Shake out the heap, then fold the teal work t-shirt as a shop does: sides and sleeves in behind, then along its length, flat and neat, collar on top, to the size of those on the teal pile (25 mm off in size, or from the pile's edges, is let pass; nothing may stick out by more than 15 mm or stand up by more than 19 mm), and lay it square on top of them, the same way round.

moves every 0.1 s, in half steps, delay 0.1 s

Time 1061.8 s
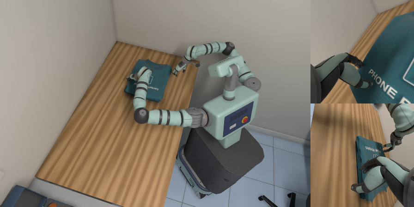C556 R562783511515597522411522461044t513511604i518567605m503568605e643747539 L483796496502600502586499449045t513485605i517431606m503424605e500759407

hold
hold
hold
L515492518502500501500t500501500i500501500m501500500
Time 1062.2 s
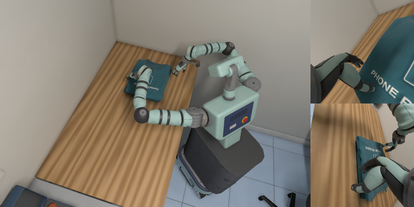C556 R562783511515597522411522461044t513511604i518567605m503568605e643747539 L483793496502600503586500449067t513500604i518420605m503421605e500758407

L527488537502500504500t500499500
L530488543502498504500t500494500i500504500m500502500
L529492541502498504500t500499500i500502500
L519502523
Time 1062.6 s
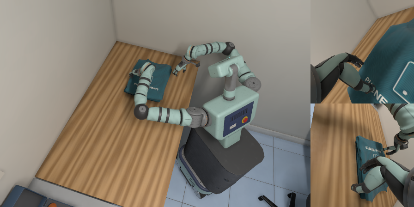C556 R562783511515597522411522461044t513511604i518567605m503568605e643747539 L488792505500600504586502450062t513497604i518423605m503422605e500760417

L509514505
L504522498
L503522499e500506504
L503522499
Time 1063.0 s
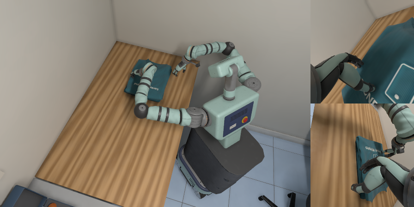C556 R562783511515597522411522461044t513511604i518567605m503568605e643747539 L489796505499600504586503450063t513499604i518423605m503422605e500762417

L503520499t500502500i500497500m500498500
L500512500
L497504501499500497500t500502500
L497500501498498496500t500504500i500497500m500497500
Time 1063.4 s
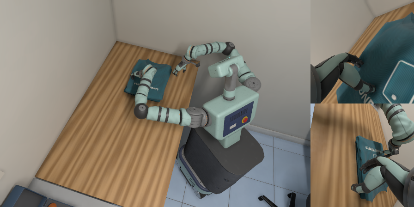C556 R562783511515597522411522461044t513511604i518567605m503568605e643747539 L488800506500600504586502450067t513500604i518421605m503421605e500763417

L499500502i500498500
L497500501498500499500t500506500i500495500m500494500
L497500501498500496500
L497500501t500507498i499493499m500492500
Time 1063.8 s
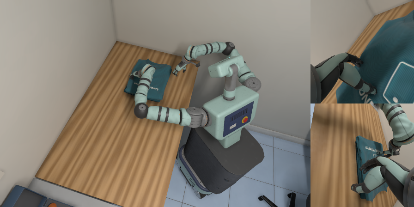C556 R562783511514597522411522461044t513511604i518567605m503568605e643747539 L488801506503600502587499450076t513505605i518417605m503418605e500763418

L497502501499498497500t500506498m500493500
L499500502i500496499m500493500
hold
Lm500498500
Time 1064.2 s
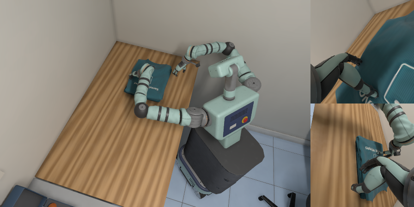C556 R562783511515597522411522461044t513511604i518567605m503568605e643748539 L487801507504600502587497451081t513510603i518412604m503410605e500763419

L504496498t500500499
L503482499i500501500m500501500
L503466499t500499500
L503458499t500498501i500502501m500502500
L505460503t500496502i500503501m500504500
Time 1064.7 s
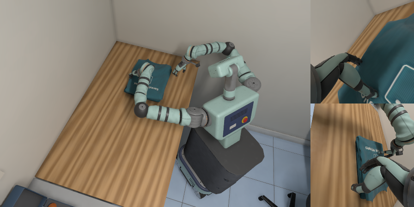C556 R562783511515597522411522461044t513511604i518567605m503568605e643747539 L487797506504600502587497451081t513510603i518413604m503411605e500761419

L514470520501498503500m500504500
L521482538501496505500t500496501i500503500m500502500
L525488548503496507500t500496501i500501500
L523492547503496507500t500490501i500505501m500503500
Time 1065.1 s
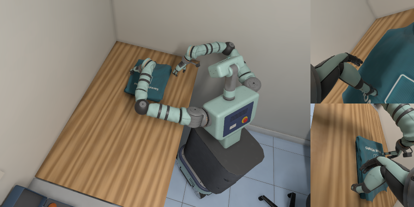C556 R562783511515597522411522461044t513511604i518567605m503568605e643747539 L490792512502600503588500453077t513505604i518416605m504415605e501761427

L514502527502496504500t500498500i500501500m500501500
L508516507t500492501i500506501m500504500
L504522498t500504499i500499499m500501500
L502520497
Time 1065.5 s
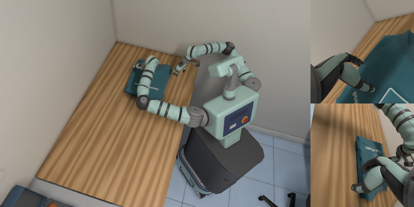C556 R562783511515597522411522461044t513511604i518567605m503568605e643747539 L492794518500600504589502455067t513499605i518420606m504417605e502763431

L503510499
L503502499
Li500499500
hold
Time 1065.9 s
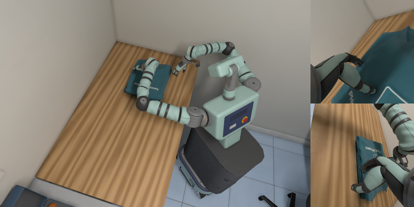C556 R562783511515597522411522461044t513511604i518567605m503568605e643747539 L492797518500600504589502454073t513503604i518418605m504417605e501764431

hold
L503506499
L503516499t500502500i500499500m500499500
L502512501498500499500m500498500
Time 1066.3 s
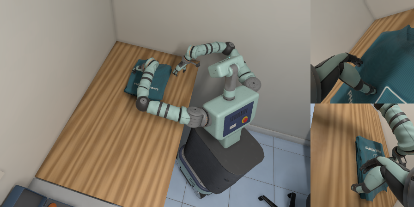C556 R562783511515597522411522461044t513511604i518567605m503568605e643747539 L492799517500600504589502454074t513504604i518417605m504417605e501765431

L500504500499500497500m500499500
L500500500499500497500t500503500i500498500m500497500
L499500502498500496500i500499500m500499500
L499502502498500496500t500505499i500497500m500496500
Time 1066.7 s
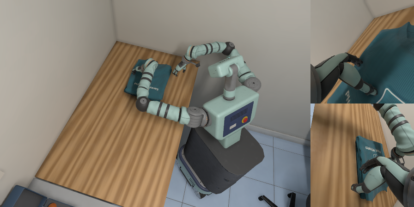C556 R562783511514597522411522461044t513511604i518567605m503568605e643747539 L491801518502600503589499454079t513507604i518415605m504415605e501765431

L497502501498500496500
Lt500504498i500497499m500496500
hold
hold
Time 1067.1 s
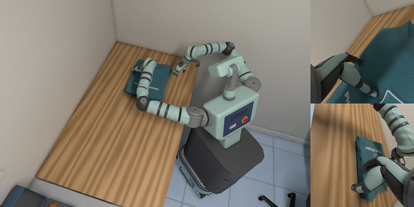C556 R562783511515597522411522461044t513511604i518567605m503568605e643747539 L491801518504600501589497454081t513510603i518414605m504412605e502766432

L503496499
L503482499
L503468499t500499500i500497499
L504460498t500498501
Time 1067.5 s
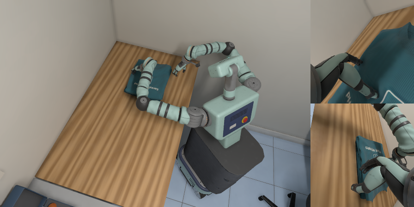C556 R562783511515597522411522461044t513511604i518567605m503568605e643747539 L491798518504600501589497454081t513511602i517415605m504411605e502764432

L504458500i500498500m500501500
L509470520t500500501i500498499
L516486540t500500501i500499500
L520494549m500499500
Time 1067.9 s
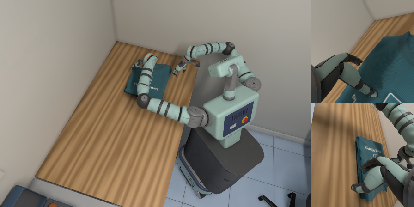C556 R562783511515597522411522461044t513511604i518567605m503568605e643747539 L492793522504600501589497455081t512510603i518412605m504412605e503762437

L520496549i500499500m500499500
L512506530
L507518509
L504524498502500501500t500501500
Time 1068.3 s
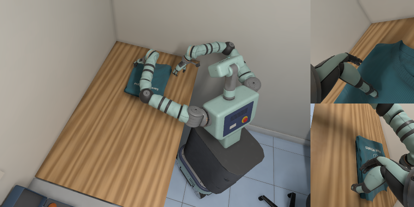C556 R562783511515597522411522461044t513511604i518567605m503568605e643747539 L494794530504600501589497455081t513509604i518411604m504411605e506763444

L502524497
L503520499
L503512499
L504508498
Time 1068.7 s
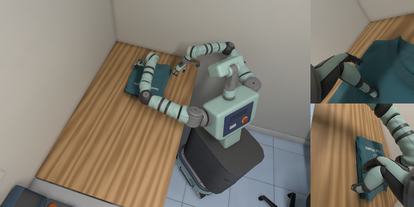C556 R562783511515597522411522461044t513511604i518567605m503568605e643747539 L494800530504600502589497455081t512510603i518411604m504411605e506766444

L504506498
L503504499
Lt501499500
hold
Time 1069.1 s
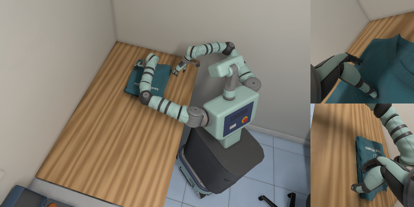C556 R562783511515597522411522461044t513511604i518567605m503568605e643747539 L494801530504600502589497455081t512511603i518411604m504411605e506767443

L501496498
L501482498
L503466499
L503472499t500499501
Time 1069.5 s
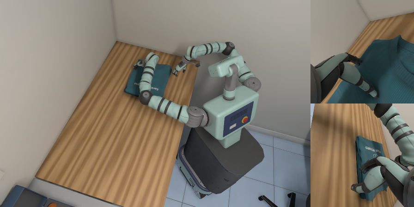C556 R562783511515597522411522461044t513511604i518567605m503568605e643747539 L494798530504600502589497455081t513510603i518411604m504411605e506766444

hold
L504494498t500501500
Lt500501500
L503494499
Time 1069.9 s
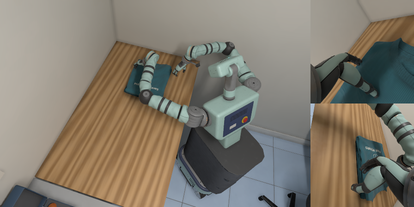C556 R562783511515597522411522461044t513511604i518567605m503568605e643747539 L494797529504600502589497455081t513509604i518411604m504411605e506765444

L503480499
L505466499500502500500t500498501i500502501m500502500
L511472497499512502500m500501500
L519486495499526502500t500492502i500505501m500503500
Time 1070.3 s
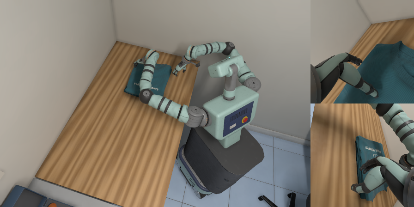C556 R562783511514597522411522461044t513511604i518567605m503568605e643747539 L495792529504600501587497451081t513508604i518413605m504412605e506763444

L524494495499532502500t500496501m500504500
L524498495499534502500t500495500i500505500m500505500
L524496495499534502500i500504500m500505500
L524496495499532502500t499497499i500504500m500505500
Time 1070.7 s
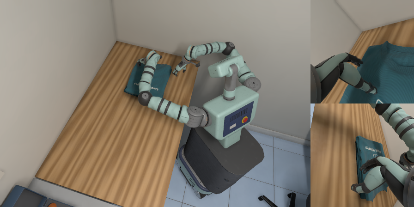C556 R562783511515597522411522461044t513511604i518567605m503568605e643747539 L499792529502600500574498433072t513502605i517418606m504416605e504764441

L524494495499532502500t499497500i500504500m500505500
L525496494499534502500t500496500i500504500m500505500
L525496494499534502500t500495500i500504500m500505500
L525496497499532502500t500494500i500506500m500507500
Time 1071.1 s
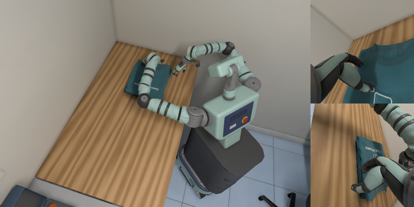C556 R562783511515597522411522461044t513511604i518567605m503568605e643747539 L504792528500600498552499414061t513498605i517424606m504423605e503766437

L524496495499532502500i500504500m500505500
L524496495499532502500t500494500i500505500m500506500
L524496495499534502500i500504500m500505500
L524496495499534502500t500495500i500506500m500507500
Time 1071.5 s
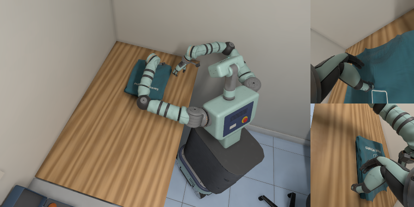C556 R562783511515597522411522461044t513511604i518567605m503568605e643747539 L509792527498600498528498404049t513491605i517430606m504430605e502768435

L525494494499532502500t500491500i500507500
L524496495497530501500t500496500i500505500m500505500
L515508498497520501500t500497500i500505500m500505500
L507520497i500501500m500501500
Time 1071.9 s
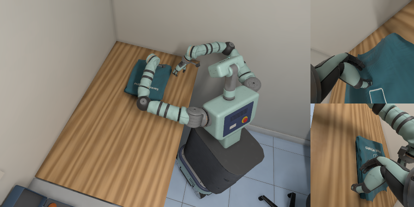C556 R562783511514597522411522461044t513511604i518567605m503568605e643747539 L513793526496600497507497400036t513486605i517437606m504437605e502770435

L503524499t500494499i500505499m500502499
L503526499t500499500i500502500m500501500
L504520498t500497500i500503500
L503510499t501490498i500507498m500504499
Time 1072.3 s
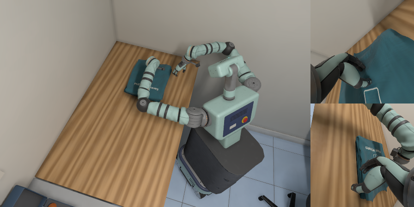C556 R562783511515597522411522461044t513511604i518567605m503568605e643747539 L513799526497600497507497400031t513483604i517440605m504439605e502773434

L503508499t501482496i500512497m500507498
L503508499t501488497i500508498m500505499
L503504499t500496499i500503500
Lt500502501m500501501
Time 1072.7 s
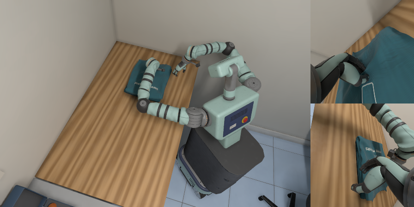C556 R562783511515597522411522461044t513511604i518567605m503568605e643747539 L513800526497600497507497400012t513471602i517449603m504444604e502773434

Lt500504501i500499501
L503496499t500503501i500498501
L503482499t500503501
L503466499
L503456499t500502501
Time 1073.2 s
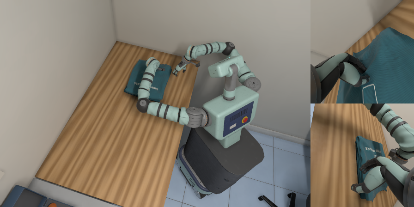C556 R562783511515597522411522461044t513511604i518567605m503568605e643747539 L513797526497600497507497400017t513475604i517447605m504445605e502772434

L504456498
L504472498t500503501i500496501m500497501
L501488498t500506501i500493501m500494501
Lt500505500
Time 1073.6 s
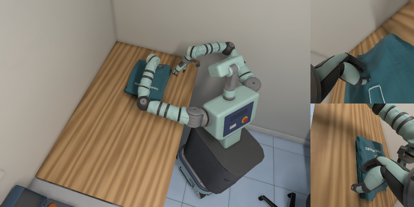C556 R562783511514597522411522461044t513511604i518567605m503568605e643747539 L513792526497600497507497400021t513477604i517445605m504443605e502769435

hold
hold
L498458492501504505500t500504500i500496500m500497500
L490422485501506510500t500502500i500498500m500499500
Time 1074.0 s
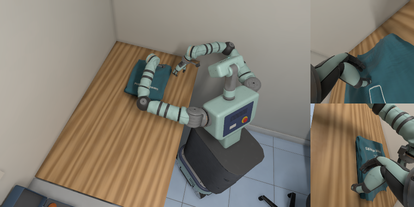C556 R562783511515597522411522461044t513511604i518567605m503568605e643747539 L513791526496600497507497400030t513482604i517440606m504439606e502769435

L490410482503508511500t500506500i500495500m500495500
L490408482503508511500t500502500i500498500m500498500
L490408482502508513500t500506500i500494500m500494500
L489410484500508512500t500502500i500498500m500499500
